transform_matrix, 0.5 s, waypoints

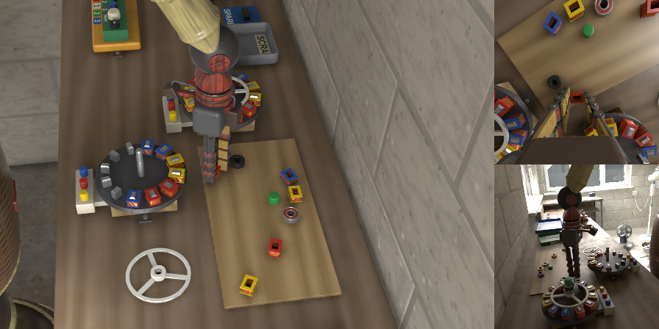R 570 -26 31, 0 0 -100, -53 -85 0, 28. Camera 356 -916 984, 21 66 -72, 96 -26 4
matrix: 0.848 -0.529 -0.003 0.570 -0.529 -0.848 0.003 -0.026 -0.004 -0.001 -1.000 0.031; gripper: 0.028

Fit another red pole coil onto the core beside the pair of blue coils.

matrix: 0.891 -0.453 0.000 0.560 -0.453 -0.891 0.002 -0.021 -0.001 -0.002 -1.000 0.089; gripper: 0.022
